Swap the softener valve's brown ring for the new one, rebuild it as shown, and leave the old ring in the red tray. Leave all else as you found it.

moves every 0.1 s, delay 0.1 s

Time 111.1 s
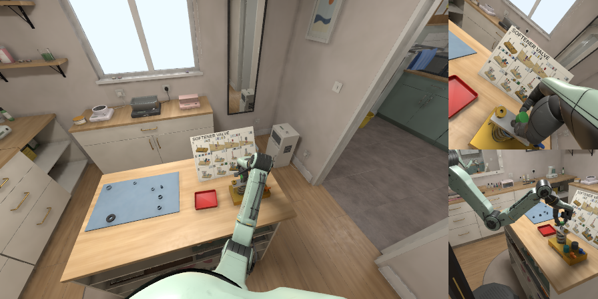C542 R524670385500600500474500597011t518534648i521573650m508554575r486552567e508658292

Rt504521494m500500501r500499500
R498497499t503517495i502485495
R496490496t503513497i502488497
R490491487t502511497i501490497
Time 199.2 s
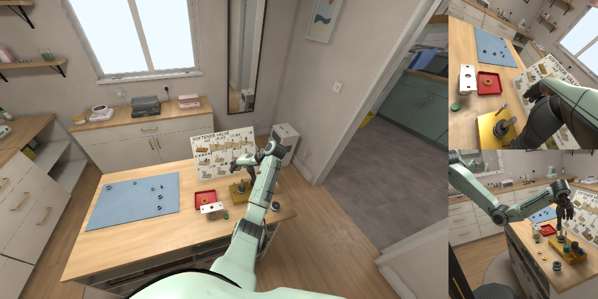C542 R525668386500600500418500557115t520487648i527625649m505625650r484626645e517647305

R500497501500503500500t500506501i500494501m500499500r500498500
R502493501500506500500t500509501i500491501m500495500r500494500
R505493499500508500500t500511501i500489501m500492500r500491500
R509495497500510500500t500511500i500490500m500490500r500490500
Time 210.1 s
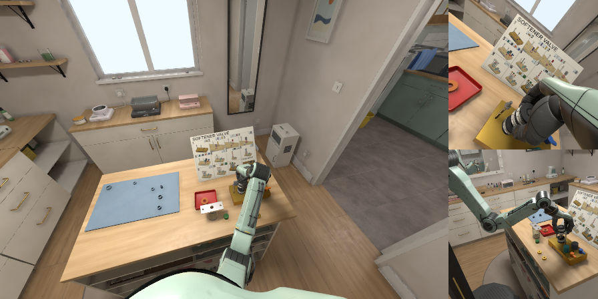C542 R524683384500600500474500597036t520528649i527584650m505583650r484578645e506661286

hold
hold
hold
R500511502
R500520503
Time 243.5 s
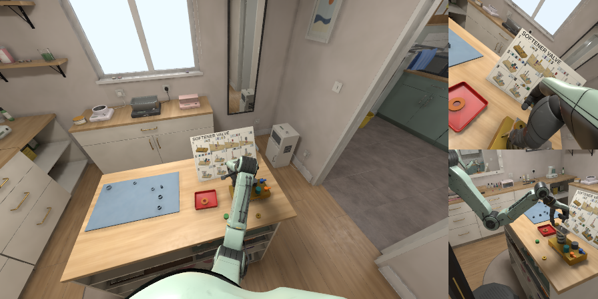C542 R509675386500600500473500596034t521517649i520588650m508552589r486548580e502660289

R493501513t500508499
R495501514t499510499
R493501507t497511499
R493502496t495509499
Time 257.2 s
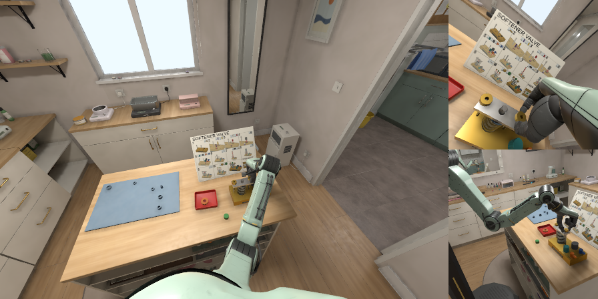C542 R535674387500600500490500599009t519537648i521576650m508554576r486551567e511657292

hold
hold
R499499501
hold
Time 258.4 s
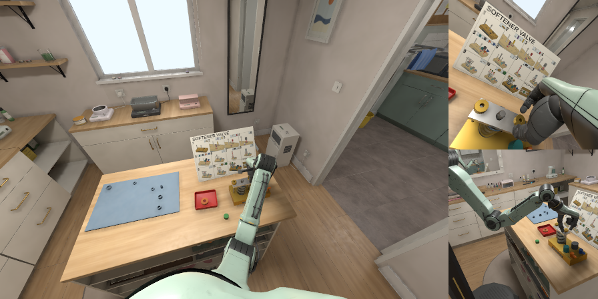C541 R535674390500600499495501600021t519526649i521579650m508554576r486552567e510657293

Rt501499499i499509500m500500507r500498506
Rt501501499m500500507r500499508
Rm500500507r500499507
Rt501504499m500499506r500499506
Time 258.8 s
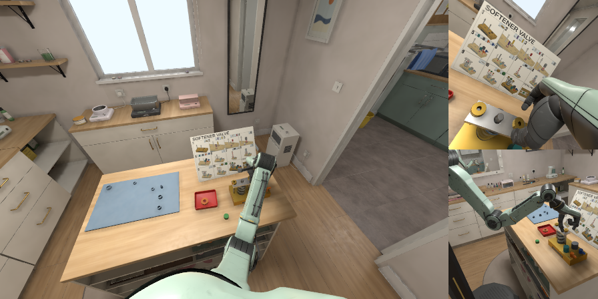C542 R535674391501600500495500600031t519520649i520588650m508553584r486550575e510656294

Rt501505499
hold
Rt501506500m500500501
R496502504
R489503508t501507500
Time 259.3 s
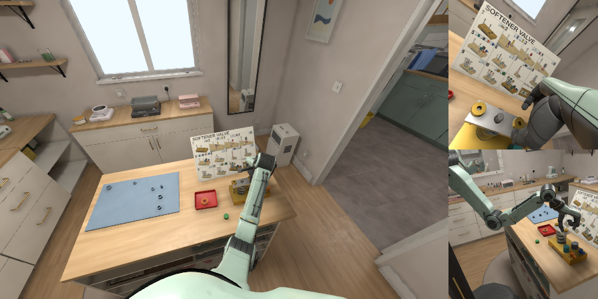C542 R535674391501600500495500600031t519521648i520589650m508552589r486549579e510656294

R486503515
R490503523t502510499
R501503527t500512499
R514503522t497512499
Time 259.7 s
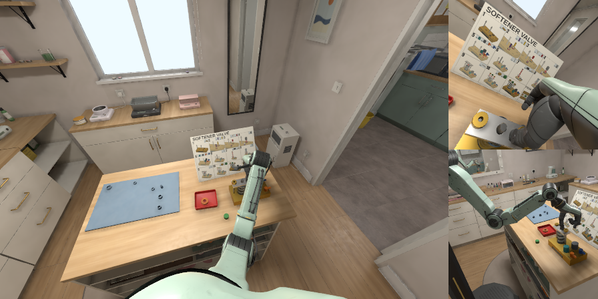C541 R531674396500600499495501600032t523519649i520589650m508552589r486549579e509655298

R521503510
R520502495t499498500
R513501484t499494501
R502502479
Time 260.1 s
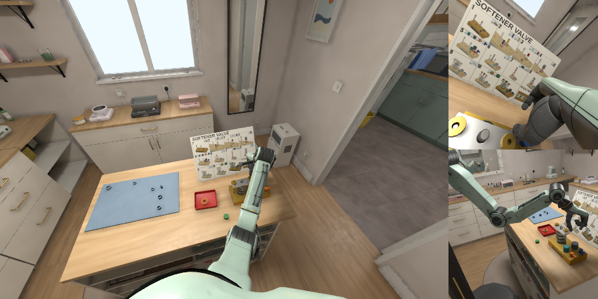C542 R537674399500600499495501600021t520530648i520589650m508552589r486549579e512652300

R492504480t501491501
R483504487t503490501
R478503498t506493501
R479502512t507498500
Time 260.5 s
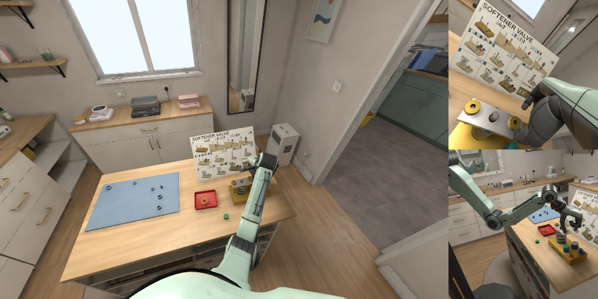C542 R536674392501600500494500600029t515522649i520589650m508552589r486549579e510656294

R486503522t505502500
R500503526t503506500
R511502522t500507500
R519502511t497506499
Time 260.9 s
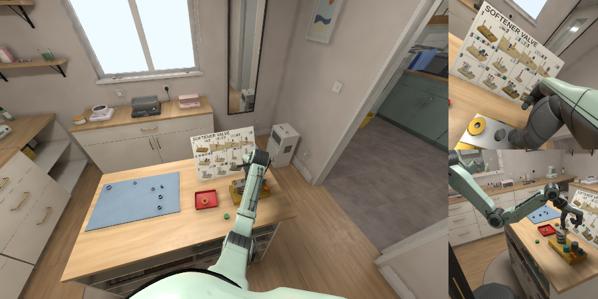C542 R531674398501600499495501600033t524518649i520589650m508552589r486549579e509654299

R522502498t493505499
R517502486t491501500
R508503479t492496501
R496504477t495491501
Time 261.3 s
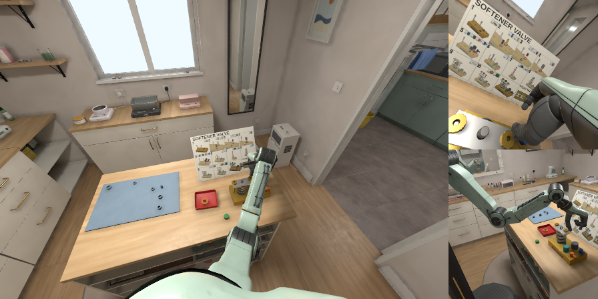C542 R538674398500600500495500600019t521532647i520589650m508552589r486549579e512653299

R485504483t499489501
R478504495t503490501
R478503508t506495501
R485503520t508500501
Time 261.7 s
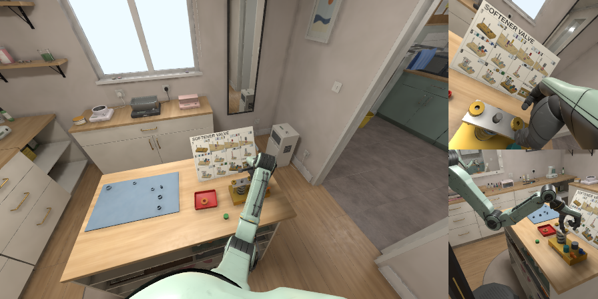C541 R534674392501600500495500600032t512520648i520589650m508552589r486549579e509656294

R496503526t507506500
R509503524t503511500
R518502516t498513499
R522502502t493510499
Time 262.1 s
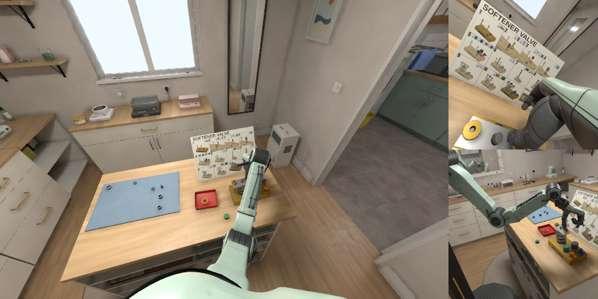C542 R532675400500600499495501600034t527517649i520589650m508552589r486549579e510653300

R520502489t491505499
R510503479t493499500
R498503477t495495501
R486504482t499491501
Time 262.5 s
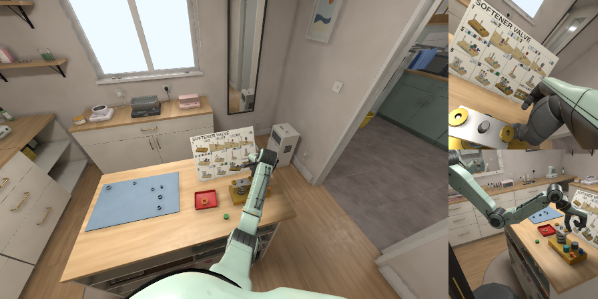C542 R538674396500600500495500600018t518533647i520589650m508552589r486549579e512653298

R479504492t502490502
R478503506t507493501
R483503518t509499501
R493503525t509505500
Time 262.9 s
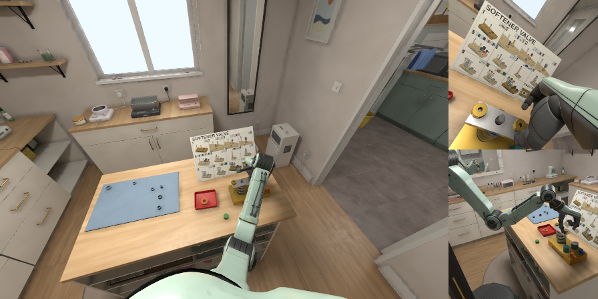C541 R533675393501600500494500600035t513516649i520589650m508552589r486549579e509656295

R505503526t505512500
R516502518t500514499
R522502505t496511499
R520502491t493506499
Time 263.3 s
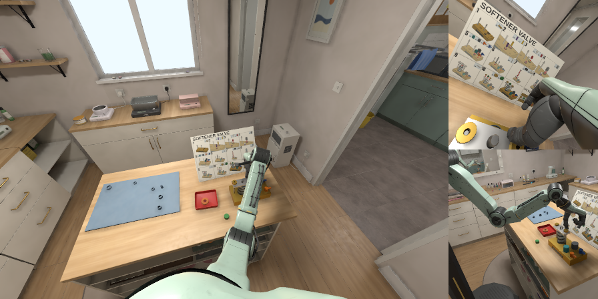C542 R533675400500600499495501600029t527523649i520589650m508552589r486549579e511652300

R512502481t493500500
R500503477t495495501
R489504480t497490502
R480504490t502488502
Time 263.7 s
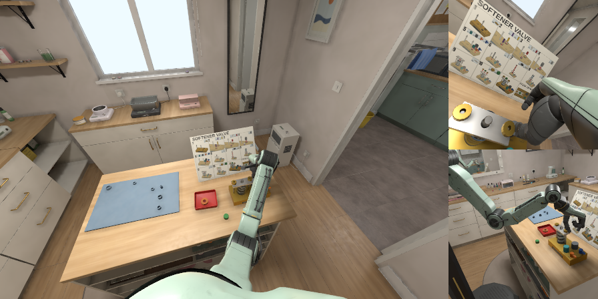C542 R538674394501600500495500600017t516534647i520589650m508552589r486549579e512655296

R477504503t507490502
R481504516t509497501
R490503524t509503500
R503503526t506510499
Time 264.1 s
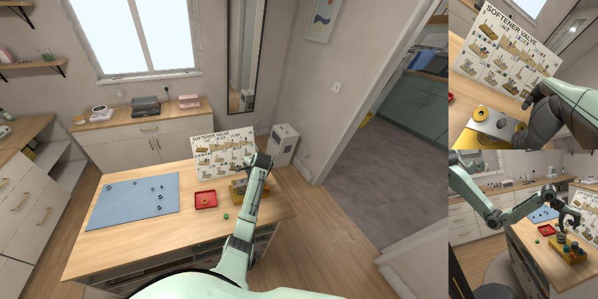C541 R531675394501600500494500600038t517513649i520589650m508552589r486549579e509656296

R514502521t501512499
R521502507t496510499
R521502494t492507499
R514502482t492501500
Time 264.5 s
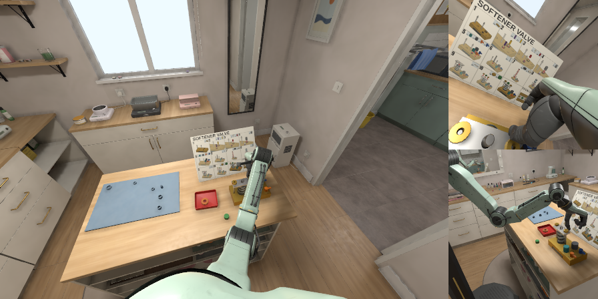C542 R535675400500600499495501600024t527527648i520589650m508552589r486549579e511652300

R503503477t493496501
R491504479t496491501
R485504485t501488502
R488504493t506489502
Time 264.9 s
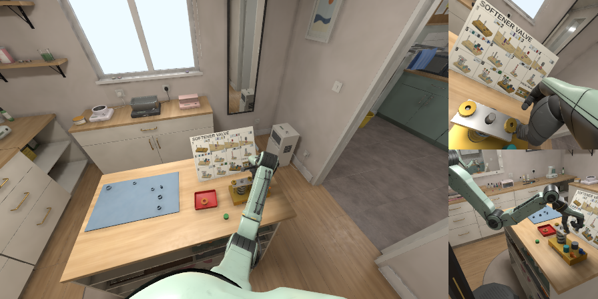C542 R537675393501600500495500600020t512531647i520589650m508552589r486549579e511656295

Rt508495501
Rt505498500
hold
Rt501503500
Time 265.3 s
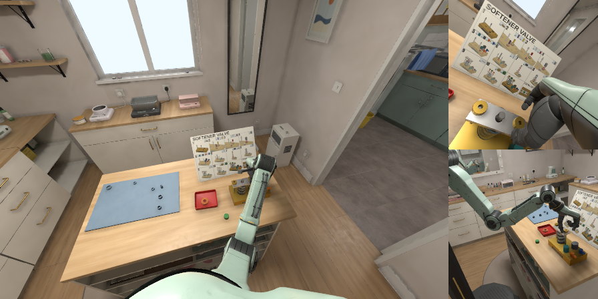C542 R535675391501600500495500600031t519520649i520589650m508552589r486549579e510657293

Rt499504500
hold
Rt499503500
R498502503
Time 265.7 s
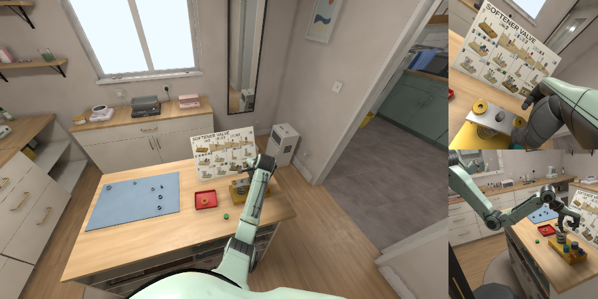C542 R535675391500600500495500600030t520522649i520589650m508552589r486549579e510657293

R494501505t500503500
R493501503
R500501494t501505499
R506502489500494501500
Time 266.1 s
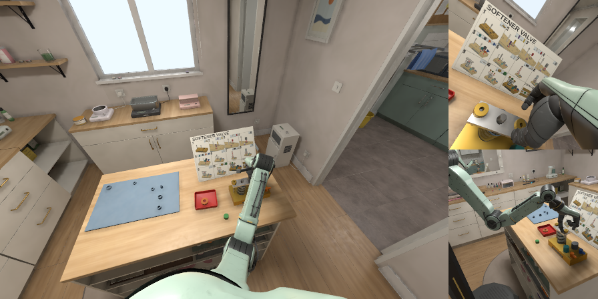C542 R533675391501600500495500600030t519521649i520589650m508552589r486549579e509657293

R505502493500479501500
R502502498500466500500t500499500
R501502502500461500500
R500502503499460501500
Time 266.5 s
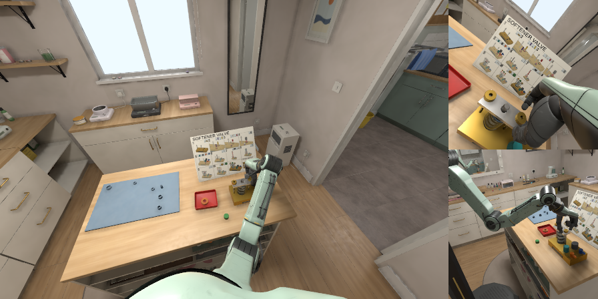C542 R535675387501600500466500594026t519526648i520589650m508552589r486549579e513656294

R500501502499460501500
R500501502500467501500
R500501502500483501500
hold
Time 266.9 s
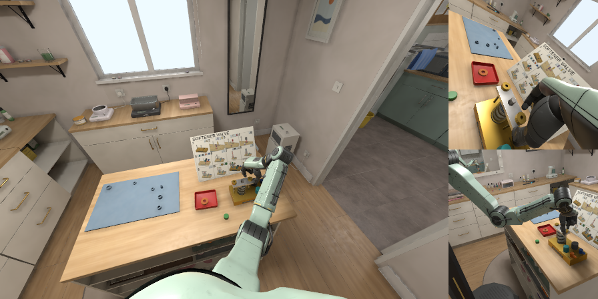C542 R535675387500600500421500561027t519525648i520589650m508552589r486549579e521646304

hold
hold
Rt500502501i500497500
R500502502499500500500t500505500i500493500
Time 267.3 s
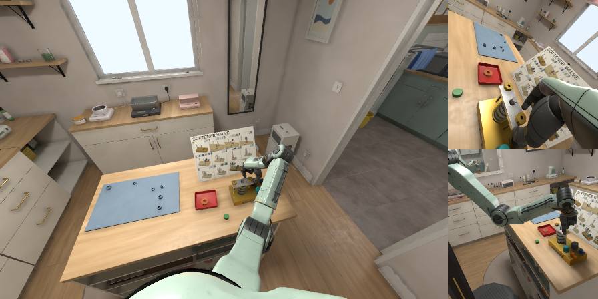C542 R535675387500600500418500558027t519525648i520589650m508552589r486549579e522645306

Rt500509500i501490500
R500502502500503500500t500510500i501489500
R500502502500518500500t500509500i501494500
R501502501500535500500t500503500i500495500
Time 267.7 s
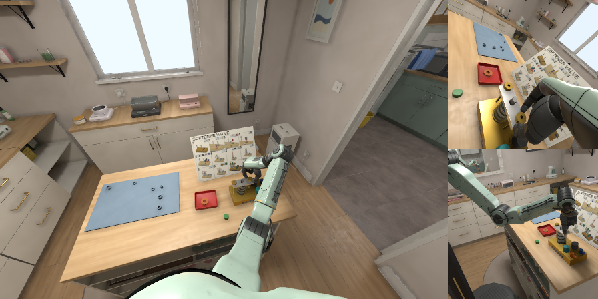C542 R535675387500600500419500559013t519533649i521578650m508552589r486549579e522645305

R500502501500542499500t501502499i501496499
R499502501500542499500t502507498i501490497m500500497r500500497
R500502501500542499500t502512496i502485495m500500496
R501502501500541499500m500500496r500500496
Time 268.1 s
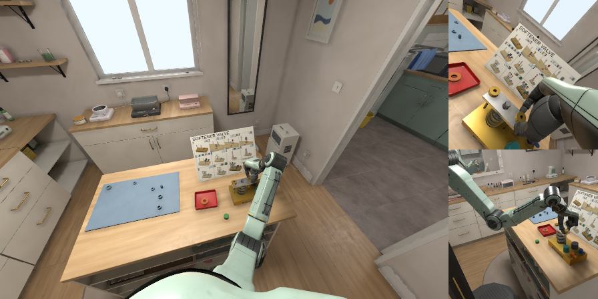C542 R535675387500600499465501594010t519535648i521576650m508552588r486549578e514655295

R501502501500539499500m500500496r500500497
R501501501500538499500t503511497m500500496r500500497
R501501501500539499500m500500496r500501497
R500501501500535499500m500500496r500501497
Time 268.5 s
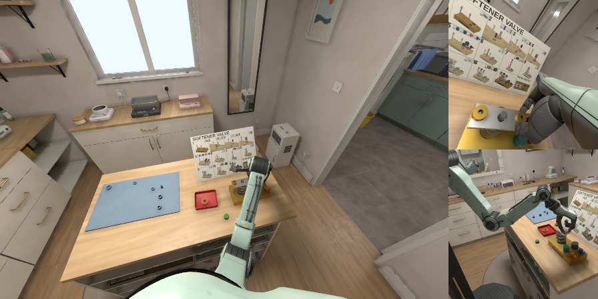C542 R535675387499600499524501597009t517536648i521575650m508552583r486549574e506659289

R500501500500521499500
Rt506512497m500500497r500501497
hold
Rm500501498r500501497
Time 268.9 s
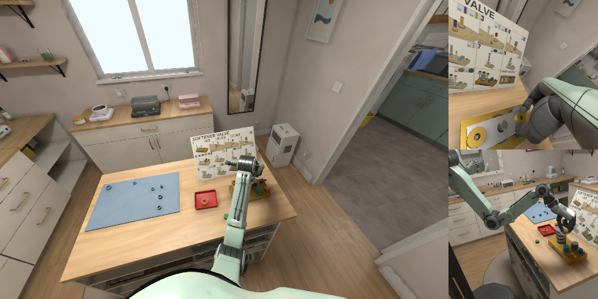C542 R535675387500600500555500584009t517535648i521575650m509553578r486550570e502660289

hold
hold
R498501502500511500500
R499501502500520500500
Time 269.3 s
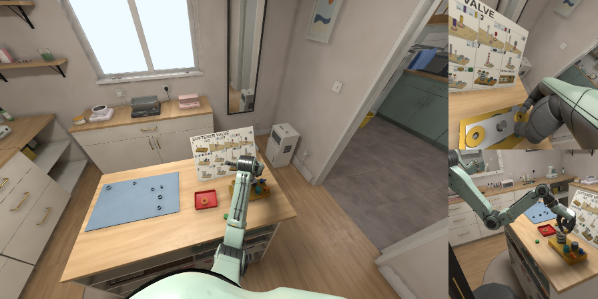C542 R536675387500600500555500584010t519535648i521575650m509554577r486551568e502660290

R499501502500514500500
hold
hold
Rt507512497i502488497m500501499r500501500
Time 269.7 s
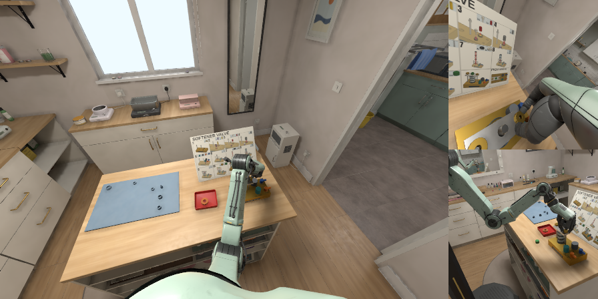C542 R536675387500600500569500572010t517535648i521575650m509554577r486551567e500659291

hold
R498501502500501500500
hold
hold
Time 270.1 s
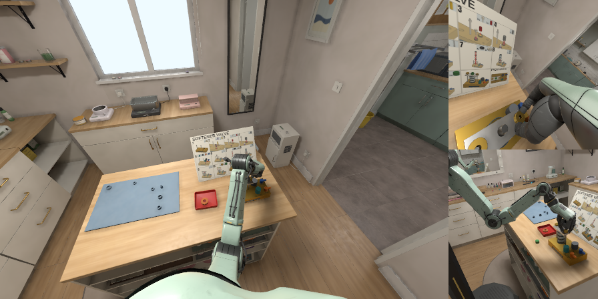C542 R536675387500600500569500572010t517535648i521575650m509554576r486552567e500659291

R498502502t506509498i501491497
Rt502503499i500497499
R498502502499500500500t500499500i500501500
R499500502
R499493502500499500500t500499500
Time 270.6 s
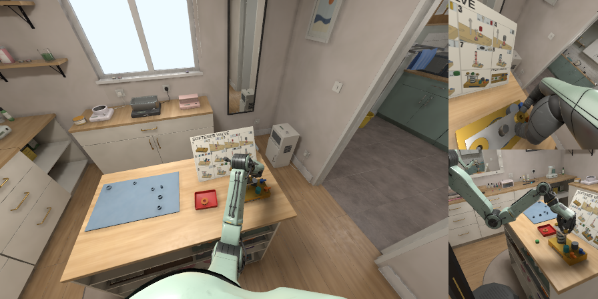C542 R535675387500600500569500572012t517534648i521577650m509554576r486552567e500659291

R498486500500497500500t500499500i500500499
R492484493500492500500t500497500i500502500
R484486485500488500500t501493500i499508500m500499506r500498505
R478493479499485500500t502492501i499509501m500499507r500497508
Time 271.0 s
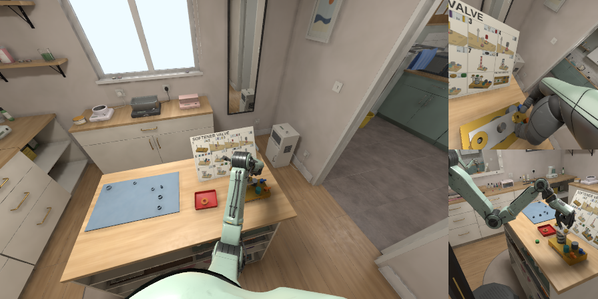C542 R533669384501600500563499578015t517532648i521579650m509554576r486552568e500659292

R475500476499483501500i499507500m499500507r500497508
R474505475499483501500i499503500m499500507r500499506
R474509474499483501500m500499506r500500504
R474513475499482501500m500500503
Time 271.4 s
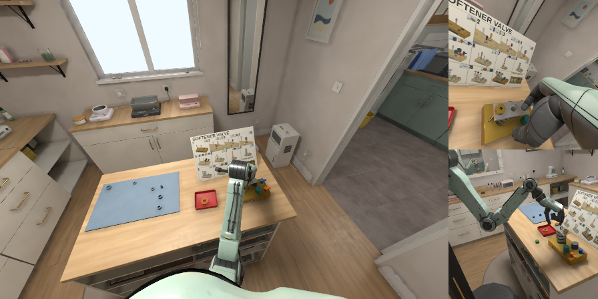C542 R522668373501600500542500591026t519525649i520587650m508553586r486548577e498664282

R475516476500482501500m500500502
R477520478500483501500m500500502r500500501
R478523479499483501500
R479527481499482501500
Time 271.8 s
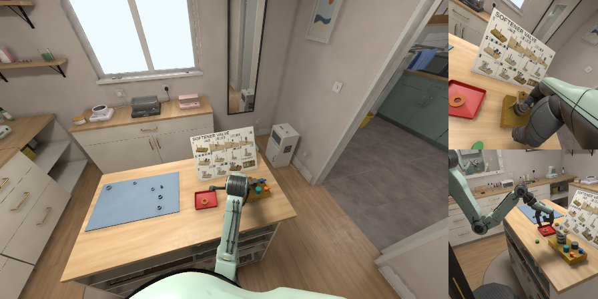C542 R512675362501600500516500599026t519525649i520587650m508553589r486549579e495668268

R481529482499483501500
R484532485500483501500
R487535488500483501500
R491536491500483501500
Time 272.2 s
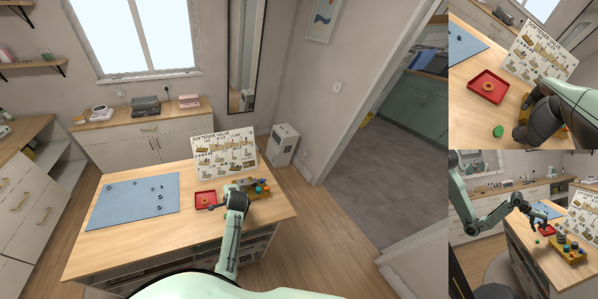C542 R504687354500600500489500599026t519525649i520587650m508553590r486549580e493670255

R494536495500484501500
R497529498500488500500
R498520500500492500500
R499511500
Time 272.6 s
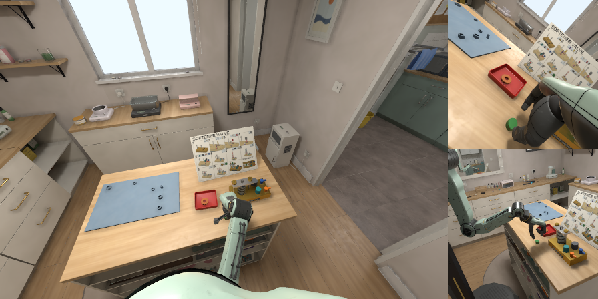C542 R502700351500600500468500595026t519525649i520587650m508553590r486549580e492670249

R500505501
hold
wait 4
R499502500
hold
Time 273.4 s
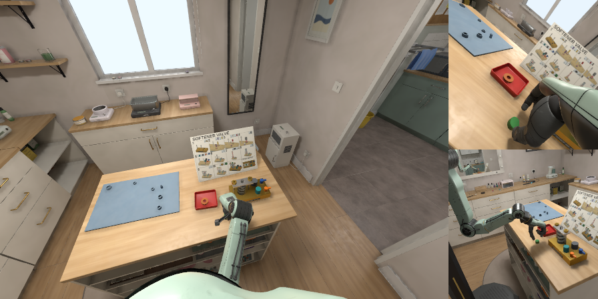C542 R502702351500600500466500594026t519525649i520587650m508553590r486549580e492670249

hold
hold
R500510499499499500500
R501518498
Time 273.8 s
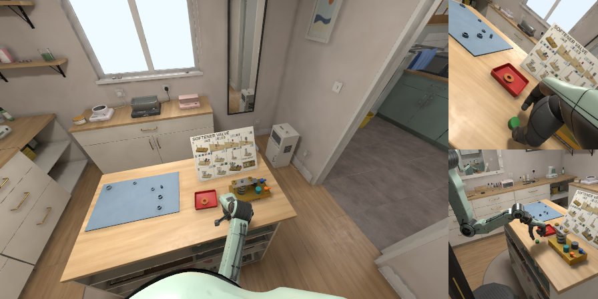C542 R502702351500600500466500594026t519525649i520587650m508553590r486549580e492671249

R501520499
R500519500
R499512501
hold
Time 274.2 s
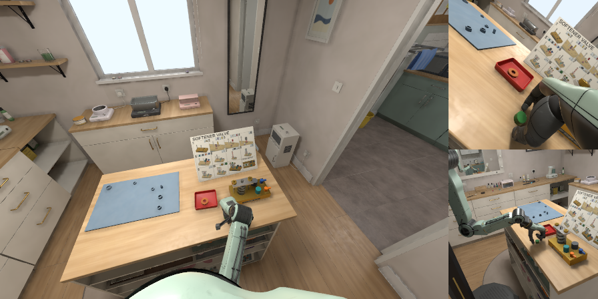C542 R502709350500600499465501594026t519525649i520587650m508553590r486549580e492671247

hold
Rt501502500i500498500
Rt500506500i500495500
Rt500509500i501491500
Rt500510500i501489500
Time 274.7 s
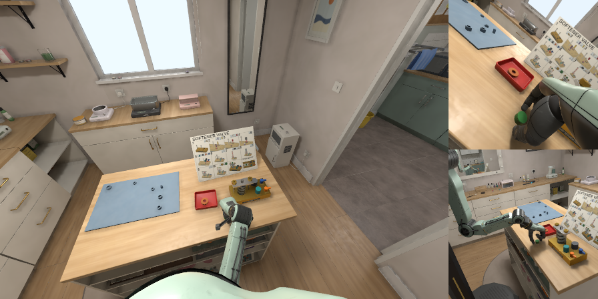C542 R502709350500600500465500594020t519529649i520584650m508553590r486549580e492671247

R500503501t500504500i500495500
Rt501505499i501494499m500500499r500500499
Rt501512496i502487496m500500496r500500496
Rt502519494i503480493
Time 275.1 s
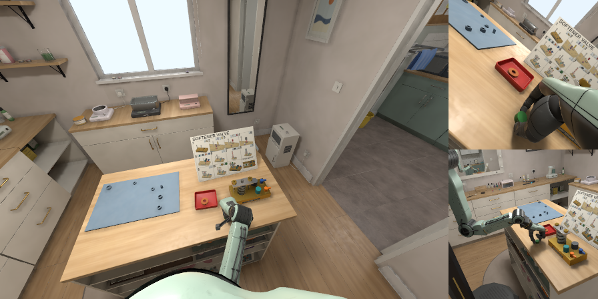C542 R502709350500600500465500594011t520535649i520578650m508553589r486549579e492671247

Rm500500496r500500496
Rt501519495i503481494m500500496r500500497
R500500501m500500496r500500497
R501491502m500500496r500501497
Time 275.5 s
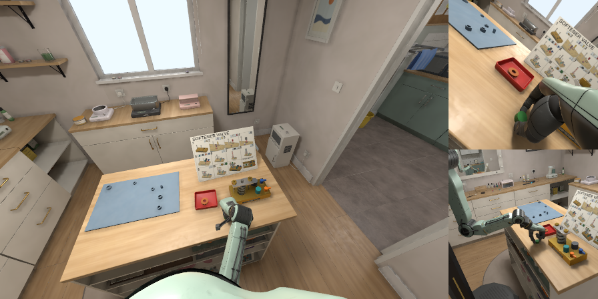C542 R502710350500600499465501594009t520536648i521576650m508553583r486549574e492671247

R503480503500501500500
R511468504500502500500t502519494m500500496r500501497
R520459506
R526457511499502500500m500500497r500501497
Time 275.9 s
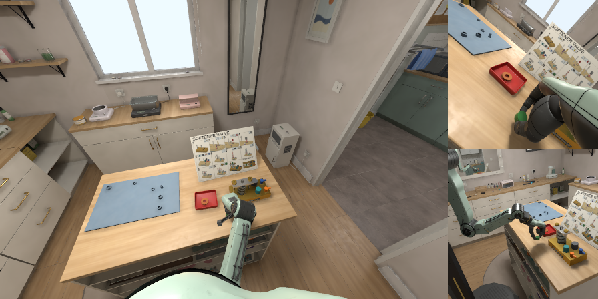C542 R506698351500600500467500594009t519536648i521576650m508553579r486550570e493671249

R529460516499502500500m500501498
R530462522499502500500
R528465527499502500500
R524468534499502500500
